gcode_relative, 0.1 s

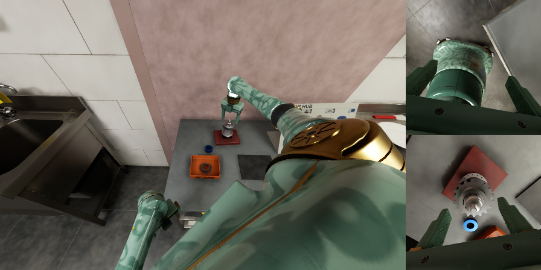R 431 -592 176, 0 0 -100, -98 -19 0, 76. L 284 -28 44, 0 0 -100, 0 -100 0, 110. Base. Camera 94 -55 695, 50 -47 -73, -69 -73 0

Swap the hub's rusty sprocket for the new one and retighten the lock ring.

T1 G91 G1 X1.6 Y11.1 Z1.2
